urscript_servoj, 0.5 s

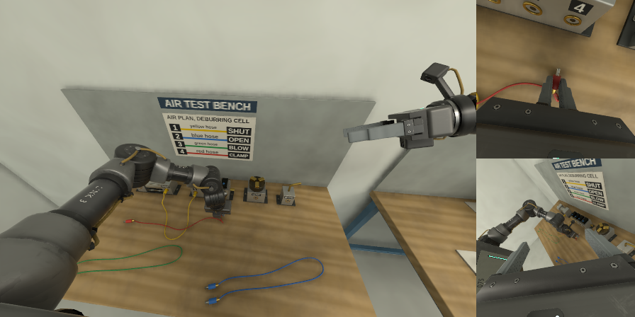R joints 77 60 -31 123 -66 29 -57, 455 -204 547, 21 88 -44, 82 -40 -41, 110. L joints 77 16 -115 89 -57 -24 -19, 527 136 26, 21 0 -98, 0 -100 0, 14. Torso joints 893. Base. Camera 133 9 736, 75 8 -66, 11 -99 0
servoj([1.3411, 1.0425, -0.5462, 2.1388, -1.1451, 0.5092, -0.9910]) # right
rq_move(0) # right
servoj([1.3407, 0.2837, -2.0021, 1.5529, -0.9973, -0.4171, -0.3250]) # left
rq_move(224) # left
set_torso([0.893])
set_base([0.000, 0.000, 0.0000])

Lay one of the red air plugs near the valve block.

servoj([1.3409, 1.0424, -0.5467, 2.1374, -1.1454, 0.5095, -0.9924]) # right
servoj([1.3228, 0.2793, -2.0085, 1.5311, -0.9786, -0.4225, -0.3430]) # left
rq_move(254) # left
set_base([0.000, 0.000, 0.0003])
